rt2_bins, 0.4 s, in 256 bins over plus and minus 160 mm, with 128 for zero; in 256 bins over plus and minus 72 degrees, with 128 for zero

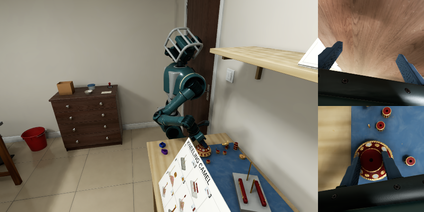R 29 -474 83, 53 7 -85, 13 -99 0, 43. L 214 455 408, 82 16 -55, 17 -98 -3, 110. Base. Camera -394 -1270 733, 17 89 -41, 98 -20 -3

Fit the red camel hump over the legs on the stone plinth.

0 137 90 164 128 128 115 177 128 128 128 128 128 128 0 128 128 128
